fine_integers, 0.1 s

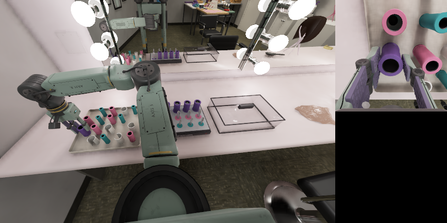R 580 389 59, 0 0 -100, 0 -100 0, 36. Base. Head -6 49. Camera 234 -8 533, 66 -7 -75, -10 -100 0
57990,38894,5920,31378,31,19,3576,0,0,0,-993,8513

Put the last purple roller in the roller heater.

57989,38894,6920,31375,26,23,3186,-18,-1,2,-995,8510
